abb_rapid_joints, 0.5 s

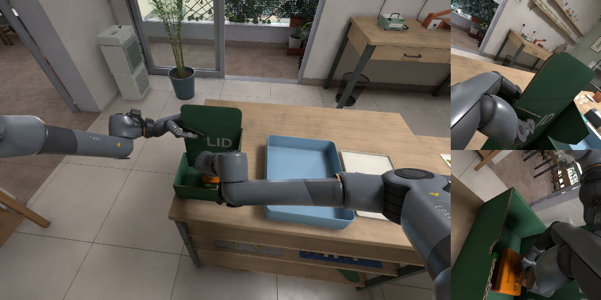R joints 53 37 -83 104 15 -50 32, 540 47 852, 37 -18 -91, 47 88 2, 0, tips 15 39 123, 24 49 123, 6 52 124, -13 52 121. L joints 80 54 -124 76 44 51 118, 613 97 959, -38 -86 -35, -92 39 4, 6, tips 17 -41 120, 25 -63 124, 6 -63 122, -14 -63 121. Torso joints 685. Base. Head 0 49. Camera 125 0 1438, 66 0 -75, 0 -100 0
T_ROB_R: MoveAbsJ [52.9,37.3,-83.3,104.3,15.3,-49.9,32.1], vmax, fine, tool0;
T_ROB_R: g_MoveTo 0.0;
T_ROB_R: Set_thumb [15.0,38.7,122.7];
T_ROB_R: Set_index [23.7,49.0,122.6];
T_ROB_R: Set_middle [5.6,52.4,124.4];
T_ROB_R: Set_ring [-13.0,51.5,121.3];
T_ROB_L: MoveAbsJ [79.8,54.1,-123.8,75.8,44.0,50.8,117.7], vmax, fine, tool0;
T_ROB_L: g_MoveTo 5.6;
T_ROB_L: Set_thumb [17.4,-40.9,120.5];
T_ROB_L: Set_index [25.0,-63.4,123.9];
T_ROB_L: Set_middle [5.6,-62.5,122.0];
T_ROB_L: Set_ring [-14.0,-63.1,120.8];
Set_torso [685.1];
Set_base [0.0,0.0,0.0];
Set_head [0.0,48.7];

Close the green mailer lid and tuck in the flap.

T_ROB_R: MoveAbsJ [54.2,38.5,-82.7,108.1,17.7,-53.4,31.7], vmax, fine, tool0;
T_ROB_R: Set_thumb [16.0,43.6,121.3];
T_ROB_R: Set_index [23.8,53.5,124.2];
T_ROB_R: Set_middle [5.6,51.4,123.9];
T_ROB_R: Set_ring [-13.4,51.4,121.3];
T_ROB_L: MoveAbsJ [79.7,54.0,-123.9,75.4,43.9,51.1,117.7], vmax, fine, tool0;
T_ROB_L: g_MoveTo 0.0;
T_ROB_L: Set_thumb [19.4,-62.5,111.4];
T_ROB_L: Set_index [23.0,-42.9,116.6];
T_ROB_L: Set_middle [5.6,-57.8,120.7];
T_ROB_L: Set_ring [-13.9,-59.8,120.8];
